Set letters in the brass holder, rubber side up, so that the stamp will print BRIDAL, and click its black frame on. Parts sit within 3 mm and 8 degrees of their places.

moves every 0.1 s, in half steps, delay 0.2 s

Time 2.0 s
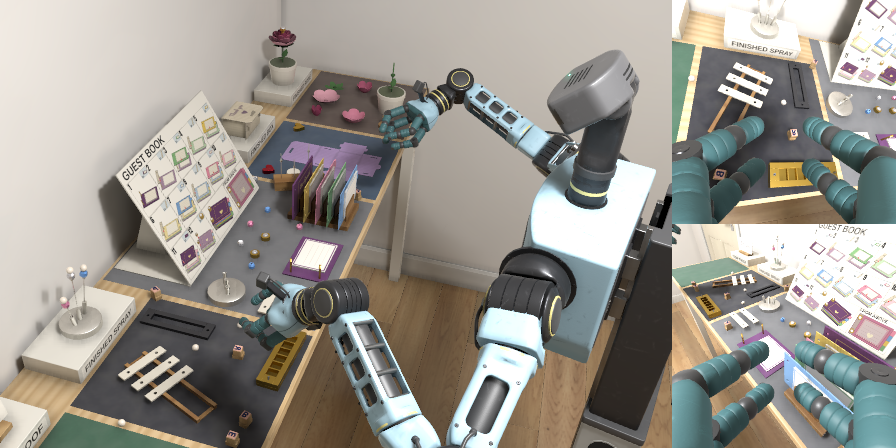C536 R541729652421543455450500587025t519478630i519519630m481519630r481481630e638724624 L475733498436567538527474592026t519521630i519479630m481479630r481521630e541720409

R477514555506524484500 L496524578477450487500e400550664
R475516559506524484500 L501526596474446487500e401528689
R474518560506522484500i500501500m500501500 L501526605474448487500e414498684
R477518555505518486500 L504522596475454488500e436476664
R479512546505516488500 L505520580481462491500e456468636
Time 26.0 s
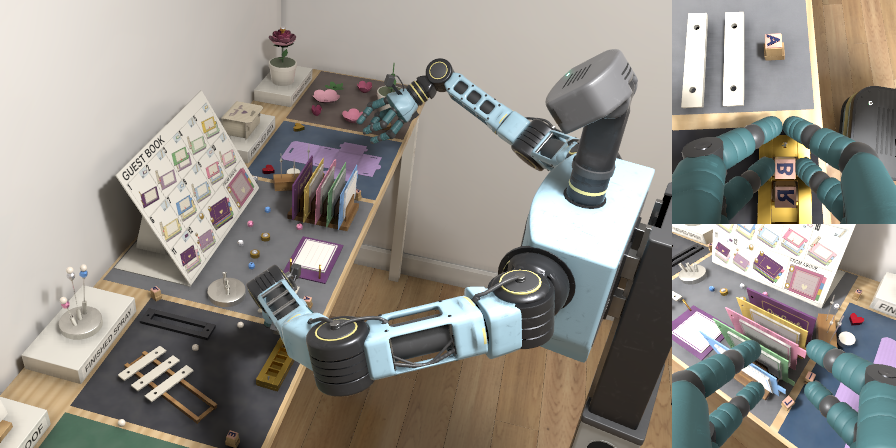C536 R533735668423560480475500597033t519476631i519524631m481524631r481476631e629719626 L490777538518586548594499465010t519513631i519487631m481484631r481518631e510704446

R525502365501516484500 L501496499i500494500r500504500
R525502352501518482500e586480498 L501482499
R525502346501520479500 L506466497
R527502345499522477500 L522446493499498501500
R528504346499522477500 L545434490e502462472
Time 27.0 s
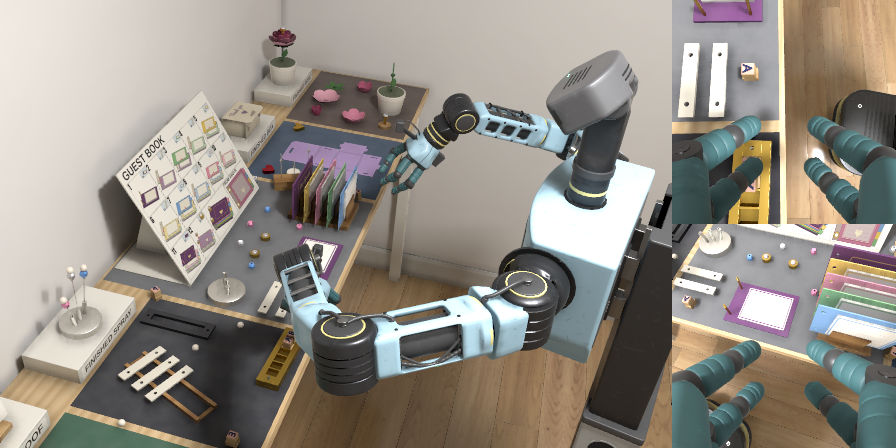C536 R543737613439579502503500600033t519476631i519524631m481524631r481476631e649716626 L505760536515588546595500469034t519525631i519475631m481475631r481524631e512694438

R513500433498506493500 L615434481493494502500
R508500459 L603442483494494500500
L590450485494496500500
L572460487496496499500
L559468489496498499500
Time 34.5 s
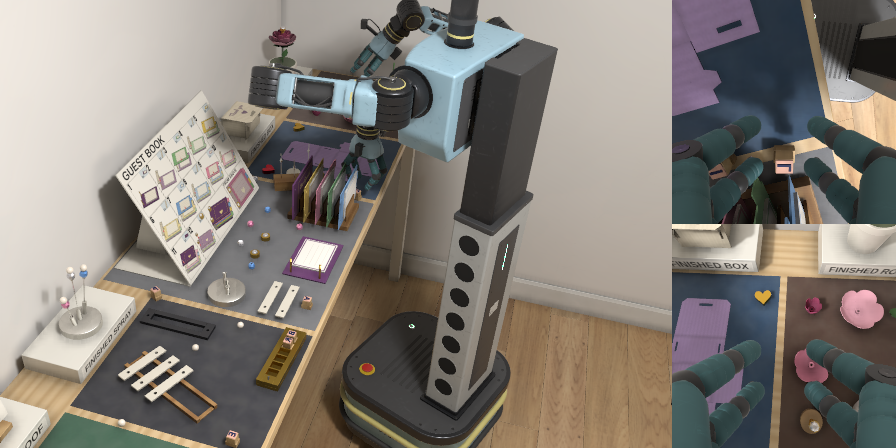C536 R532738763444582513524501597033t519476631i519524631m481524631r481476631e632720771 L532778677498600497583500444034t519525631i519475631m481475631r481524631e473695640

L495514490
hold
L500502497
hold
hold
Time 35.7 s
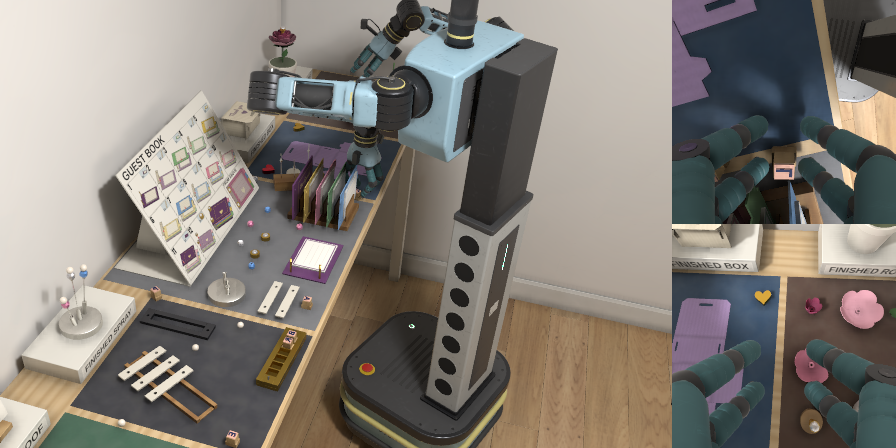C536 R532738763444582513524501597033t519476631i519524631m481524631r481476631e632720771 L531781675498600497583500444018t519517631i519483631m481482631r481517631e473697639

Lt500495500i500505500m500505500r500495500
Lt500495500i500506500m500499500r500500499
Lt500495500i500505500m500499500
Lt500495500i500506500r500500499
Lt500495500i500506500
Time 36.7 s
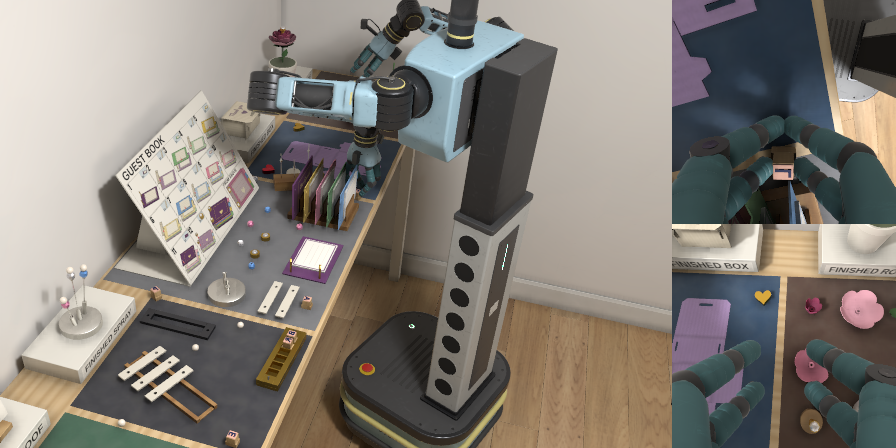C536 R532738763444582513524501597033t519476631i519524631m481524631r481476631e632720771 L531781675498600497583500445000t519507630i519494630m481485631r481514631e473696639

L501422534500464500500
L479398540501442501500r500495499
L451384542501422501500
L424378535501408501500
L402380524501398501500e488440416
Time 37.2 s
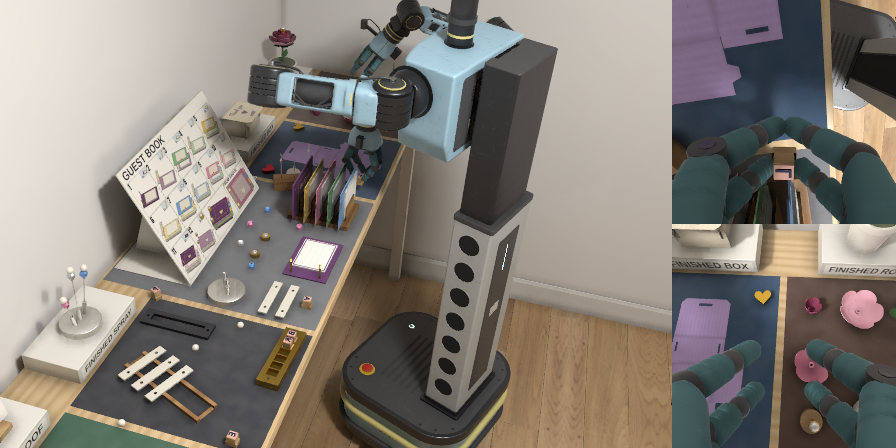C536 R532738763444582513524501597033t519476631i519524631m481524631r481476631e632720771 L529765682499600497595500470000t519507630i519494630m481485631r481515631e472690638

L385392503503392503500
L376410475503388503500
L372436444500384503500
L372462417500380503500
L379486396500376503500
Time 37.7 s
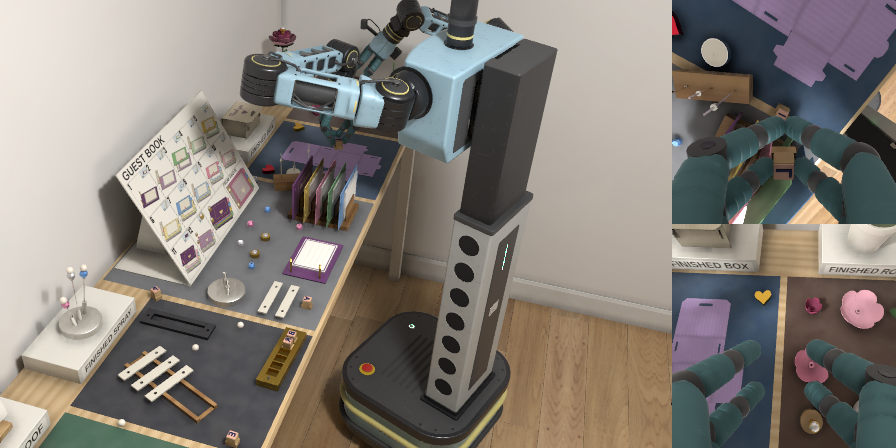C536 R532738763444582513524501597033t519476631i519524631m481524631r481476631e632720771 L508746684500600498593501537000t519507630i519494630m481485631r481515631e471681616

L386504381499372504500
L397514372497370506500
L404518368496368504500
L416520365496368504500
L430522361494368503500
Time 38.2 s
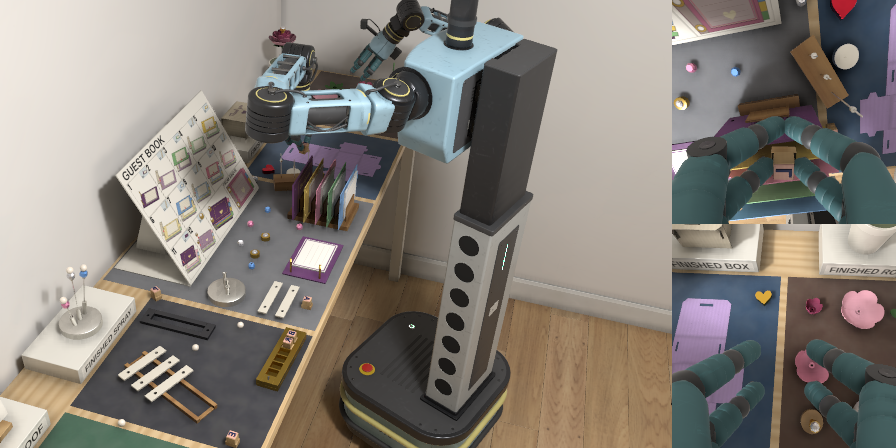C536 R531738763444582513524501597033t519476631i519524631m481524631r481476631e632720771 L482744659500600498520502598000t519507630i519494630m481485631r481515631e480688584

L446522358494368503500
L463522354494368503500e608540410
L480522354496368502500e617540418
L496522354494368500500e623540429
L510522357494366500500e629540443
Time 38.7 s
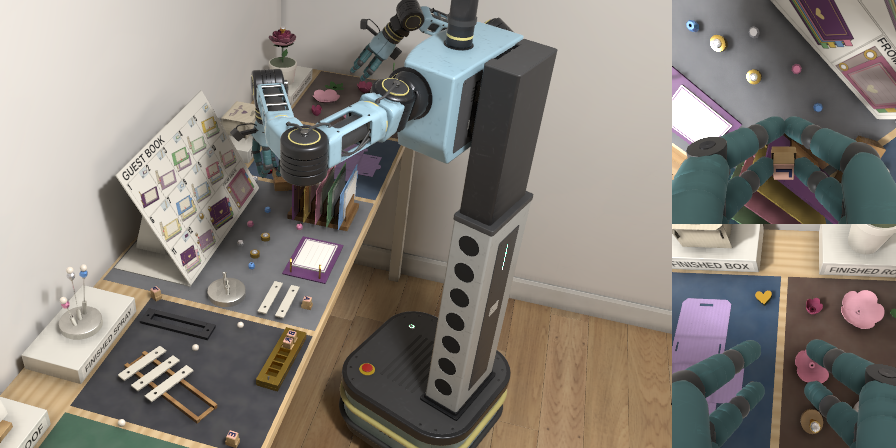C536 R531738763444582513524501597033t519476631i519524631m481524631r481476631e632720771 L471748630502600497433503574000t519507630i519494630m481485631r481515631e502696562

L521520359493366499500e633534454
L529522363494366497500e632530467
L532522366494368497500e626506475
L532522369497368497500e621488484
L532522369497368497500e609466492
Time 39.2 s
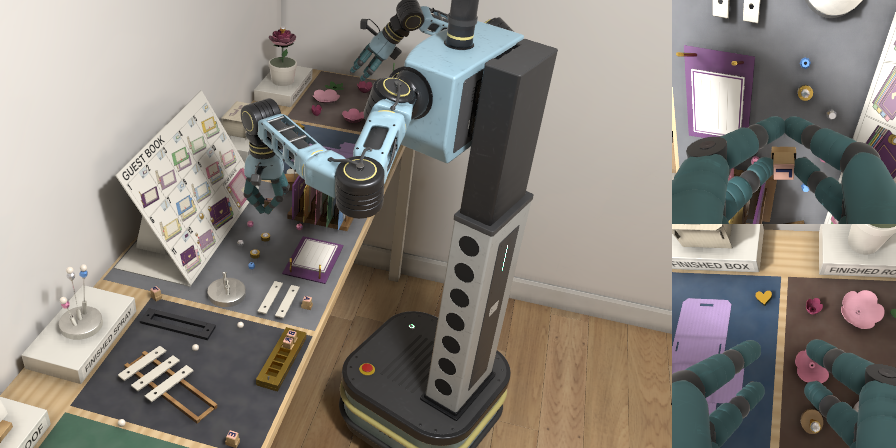C536 R531738762444582513524501597033t519476631i519524631m481524631r481476631e632720771 L474753602505600498401505488000t519507630i519494630m481485631r481515631e529703553

L530520370497368497500e599474499
L526520372497368497500e585486505
L525520373498368496500e570480507
Re501498501 L522522373498368496500e548428504
L519522370498370496500e520382505
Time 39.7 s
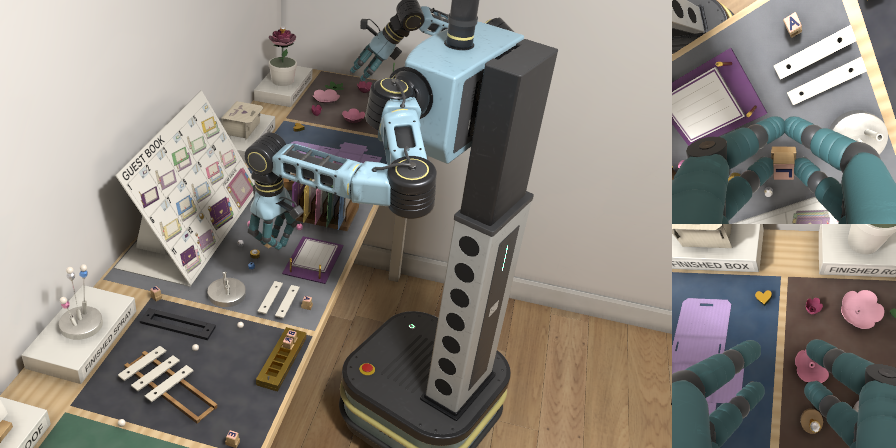C536 R532738763444582513524501597033t519476631i519524631m481524631r481476631e632720771 L479757578507600503444507417000t519507630i519494630m481485631r481515631e549698552

L513522365499370499500e502380507
L509522358499370499500e496420507
L506524350500370500500e490474502
L504524348500376500500r500495498e489504498
L504524351500386500500e481522494
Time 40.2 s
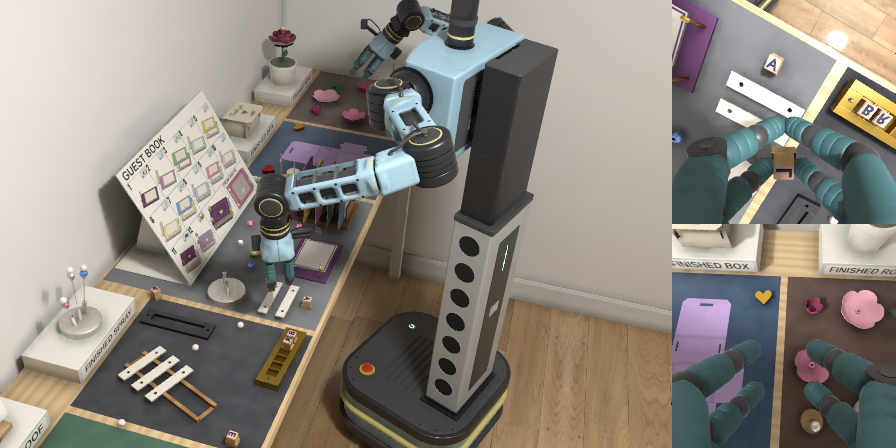C536 R532738763444582513524501597033t519476631i519524631m481524631r481476631e632720771 L482763547503599510544508410000t519507630i519494630m481485631r481515631e551681553

L503524364500402500500e474530492
L503524382500422500500
L501524411500442500500
L501528441499464501500
L500526467499480501500
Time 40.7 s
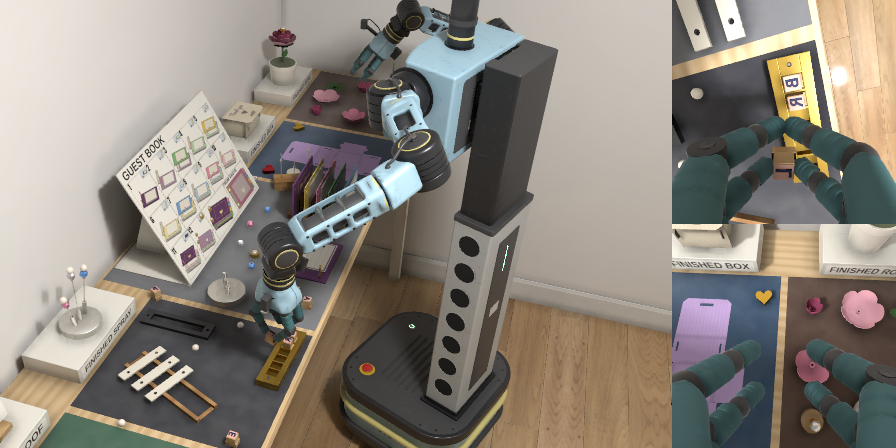C536 R532738762444582513524501597033t519476631i519524631m481524631r481476631e632720771 L483768520496599511591508459000t519507630i519494630m481485631r481515631e546686552

hold
hold
hold
hold
hold
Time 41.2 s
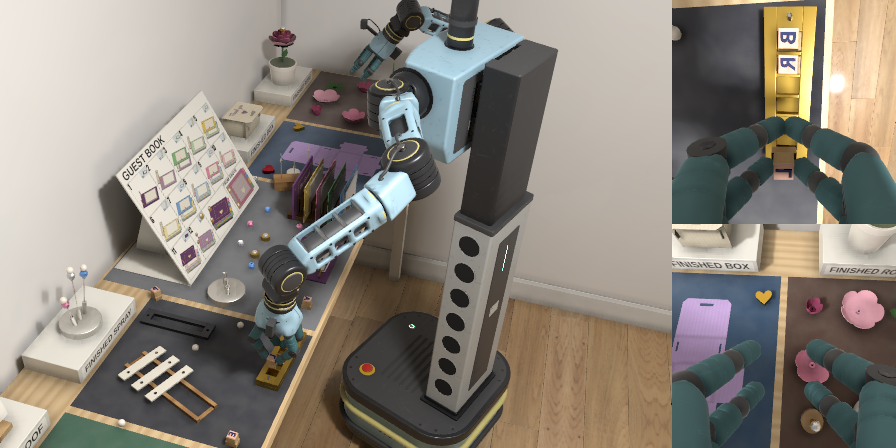C536 R532738762444582513524501597033t519476631i519524631m481524631r481476631e632720771 L483771515494599510594509467000t519507630i519494630m481485631r481515631e544689551

hold
hold
L500498503
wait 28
L501508501
L503518503497500500500
L503524503
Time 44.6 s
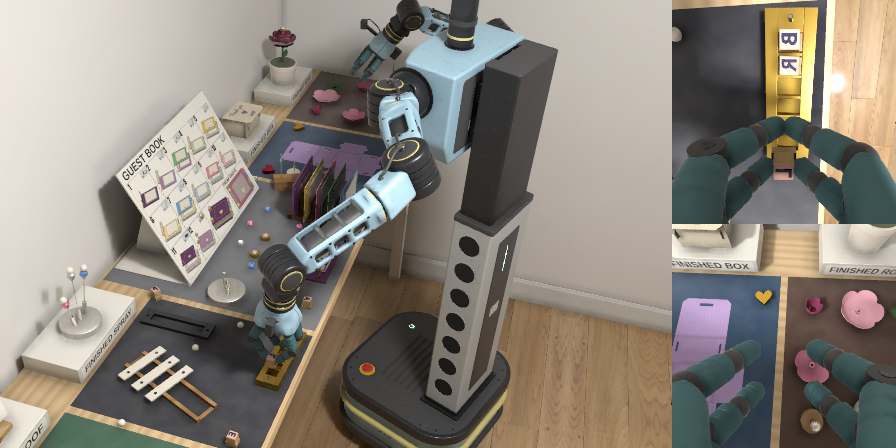C536 R532738762444582513524501597033t519476631i519524631m481524631r481476631e632720771 L482771516495599510594509467000t519507630i519494630m481485631r481515631e544689551

L504524501
L503520500
L501516499
hold
L500504497
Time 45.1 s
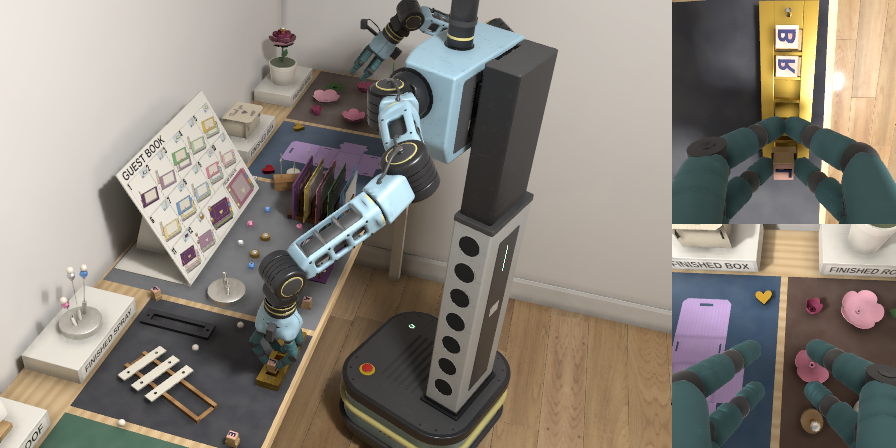C536 R532738762444582513524501597033t519476631i519524631m481524631r481476631e632720771 L483776516495599509594508466000t519507630i519494630m481485631r481515631e543690551

L503500497
L506500497
L506500500499498499500
L504502501494498497500
L500506506487500496500
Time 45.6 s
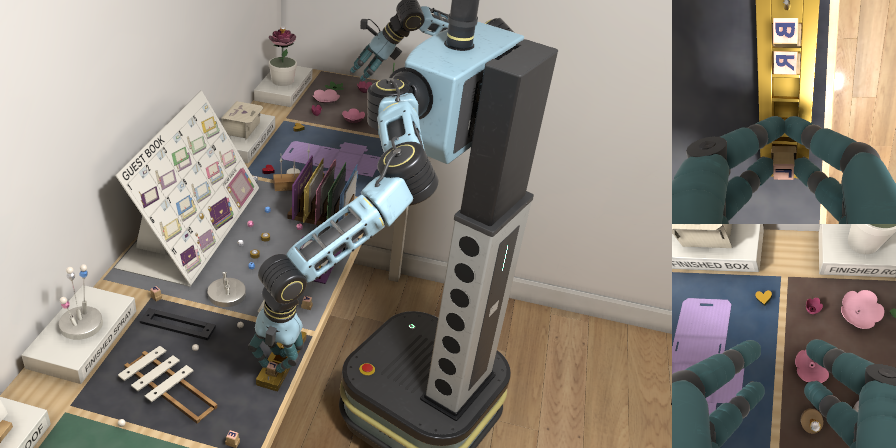C536 R532738762444582513524501597033t519476631i519524631m481524631r481476631e632720771 L483777515495599509594508467000t519507630i519494630m481485631r481515631e542691551

L497510509481500494500e497486500
L499514510480500495500
L499514507483500495500
L500510506
hold
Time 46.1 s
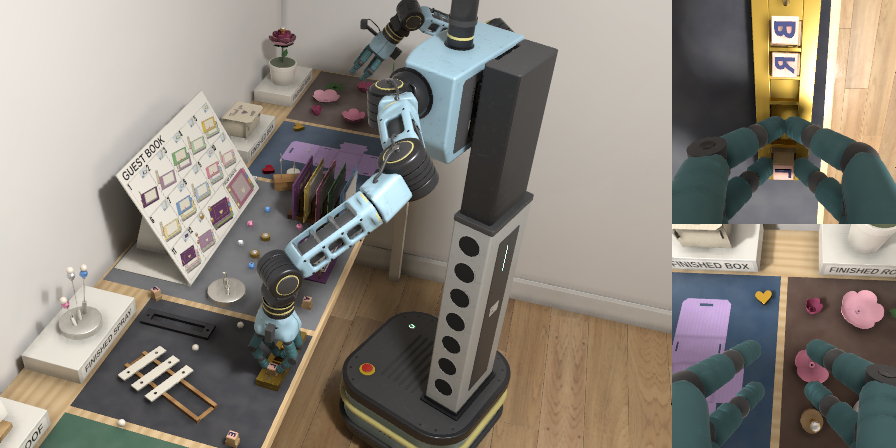C536 R531738762444582513524501597033t519476631i519524631m481524631r481476631e632720771 L483779516498600498594501466000t519507630i519494630m481485631r481514631e542688551

hold
hold
hold
hold
hold
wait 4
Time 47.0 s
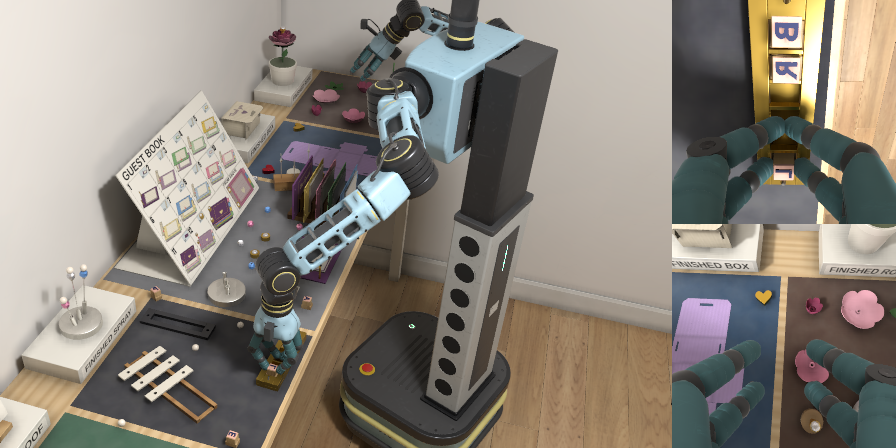C536 R532738762444582513524501597033t519476631i519524631m481524631r481476631e632720771 L483780516499600496594500466000t519507630i519494630m481485631r481515631e542688551

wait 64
Lt500501500i500501500m500504499r500497499
Lt500507501i500493501m500498500r500502500
Lt500514501i500485501m500493500r500508500
Lt500515501i500483501m500491500r500509500
Lt500515501i500484501m500492500
Lt500511500i500488500
Lm500498500
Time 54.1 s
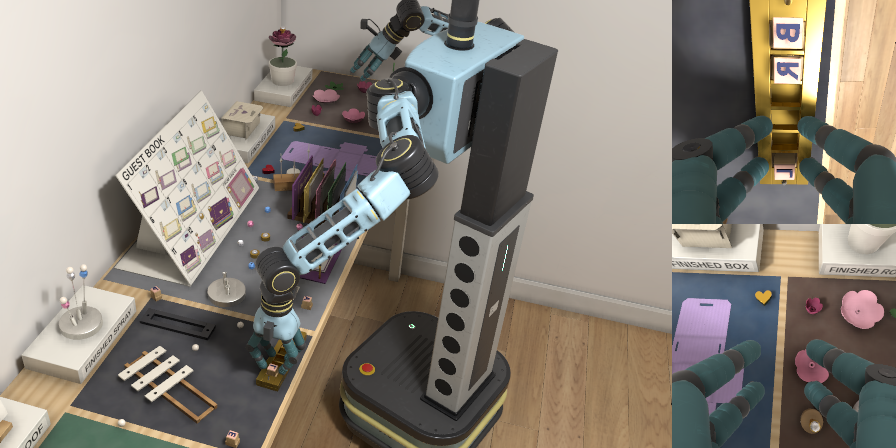C536 R532738763444582513524501597033t519476631i519524631m481524631r481476631e632720771 L483779517499600496594500466027t519522631i519479631m481477631r481523631e542688551

Lt500501500i500499500
L501488501t500497500i500502500
L501470501500502500500
L501450517500508500500
L497438544501518499500
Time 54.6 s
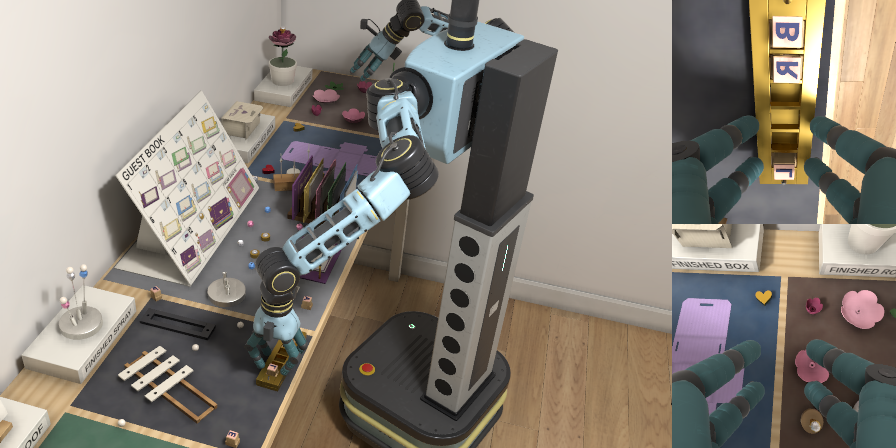C536 R531738762444582513524501597033t519476631i519524631m481524631r481476631e632720771 L482778517499600496594500466035t519525631i519475631m481476631r481524631e542687551

L493438581504532498500e529460507
L486448615506544497500e523464508
L483460639507554495500e516472506
L482470652508560494500
L481478656510566493500
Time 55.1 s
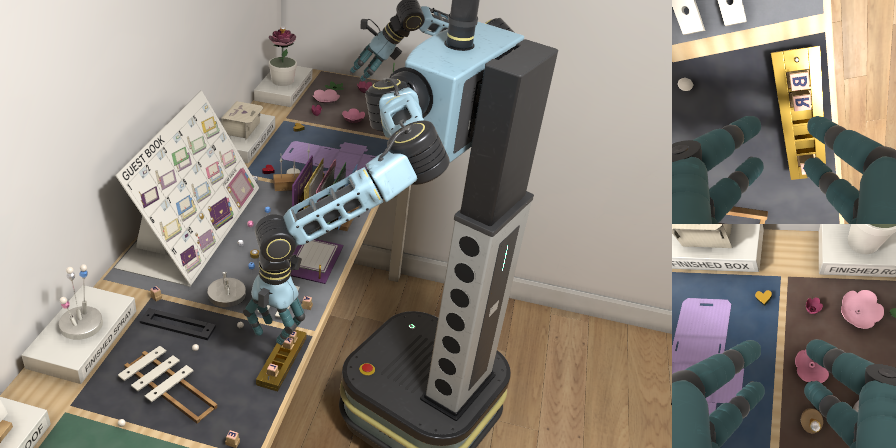C536 R532738762444582514524500597033t519476631i519524631m481524631r481476631e632720771 L480767533500600498584499446034t519525631i519475631m481476631r481524631e547679553

L479480658511570491500
L479482658510574490500e459498497
L478480659508578488500e443506497
L476480658508580488500e429514497
L475480659507584487500e408516502
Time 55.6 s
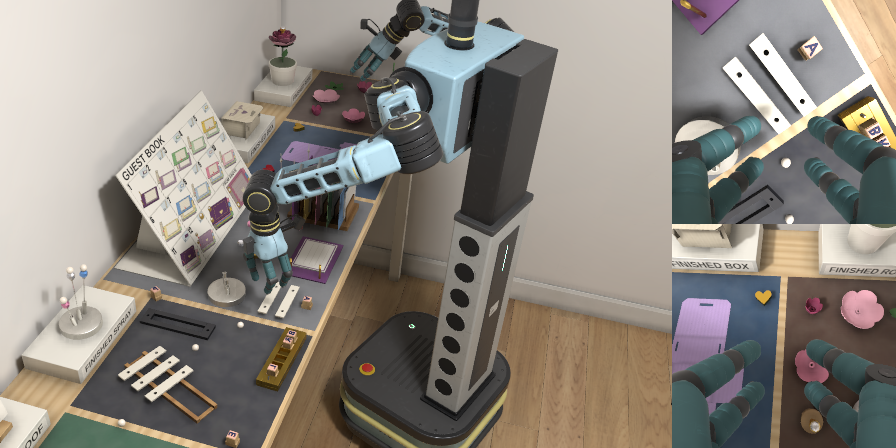C536 R532738762444582513524501597033t519476631i519524631m481524631r481476631e632720771 L476763566506600502547498412034t519525631i519475631m481476631r481524631e541676553

L475480659505586486500e391524508
L475482659502588486500e378532517
L476482658502588486500
L479482658499588486500
L482482658498588487500
